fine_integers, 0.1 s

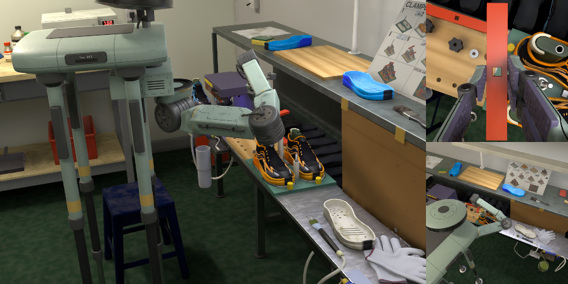R 588 156 196, 37 22 -90, 50 -86 0, 25. Base. Camera 209 -1671 859, 8 92 -38, 99 -10 -5
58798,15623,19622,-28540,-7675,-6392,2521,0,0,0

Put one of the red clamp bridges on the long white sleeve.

59746,12361,20422,-29469,-5375,-6515,1579,2,0,0
